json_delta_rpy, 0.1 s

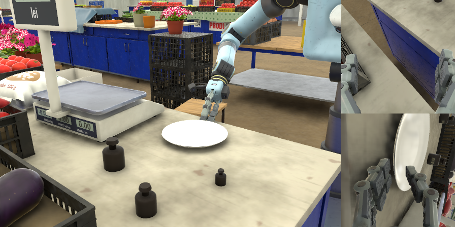R 398 -336 880, 83 25 -49, 47 14 87, 24. L 591 257 1059, 74 -48 -47, -61 -76 -20, 104. Camera 1208 232 1262, -70 -62 -35, -66 75 -3

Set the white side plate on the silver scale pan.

{"right": {"position": {"x": 0.0, "y": 0.1, "z": -2.4}}}
